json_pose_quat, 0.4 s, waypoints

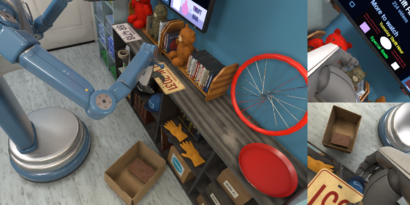R 766 -347 780, 66 0 -75, -75 0 -66, 81, tips 21 16 177, 30 118 178, 6 118 178, -18 119 173, -39 122 155. L 683 174 1167, 56 -83 -4, -83 -56 0, 136, tips 21 15 175, 30 -148 177, 6 -149 178, -18 -150 173, -40 -147 146. Camera 201 -1148 1676, 39 56 -74, 87 -50 8
{"right": {"position": [0.766, -0.347, 0.780], "rotation": [0.250, -0.663, 0.660, -0.249], "gripper": 0.081, "thumb": [0.021, 0.016, 0.177], "index": [0.030, 0.118, 0.178], "middle": [0.006, 0.118, 0.178], "ring": [-0.018, 0.119, 0.173], "little": [-0.039, 0.122, 0.155]}, "left": {"position": [0.683, 0.174, 1.167], "rotation": [0.325, 0.637, -0.338, 0.612], "gripper": 0.136, "thumb": [0.021, 0.015, 0.175], "index": [0.030, -0.148, 0.177], "middle": [0.006, -0.149, 0.178], "ring": [-0.018, -0.150, 0.173], "little": [-0.040, -0.147, 0.146]}}

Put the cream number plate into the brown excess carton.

{"right": {"position": [0.788, -0.310, 0.776], "gripper": 0.082, "thumb": [0.022, 0.014, 0.177], "index": [0.030, 0.119, 0.178]}, "left": {"rotation": [0.325, 0.637, -0.338, 0.613]}}
